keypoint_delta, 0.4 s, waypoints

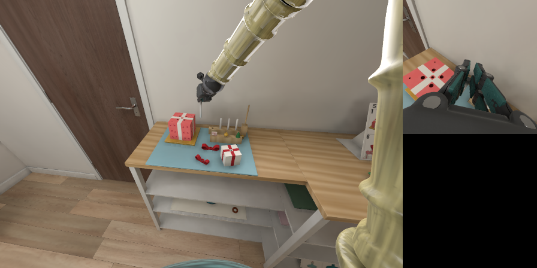R -3 274 740, -23 56 79, 96 0 28, 11. Camera 543, 0 58 81, 100 0 0

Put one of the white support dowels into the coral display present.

R416485476485499492475499494
